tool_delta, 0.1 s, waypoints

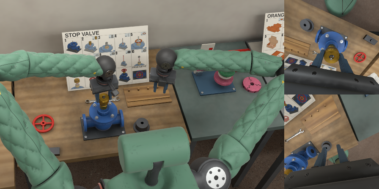R 218 1444 1152, 0 100 0, 100 0 -9, 33. L -31 1429 1075, 0 100 0, -94 0 -35, 45. Base. Camera 2437, 8 79 61, 100 -10 0

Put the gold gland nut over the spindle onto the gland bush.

R500500501500500500499 L500499516500500500490 B500500500
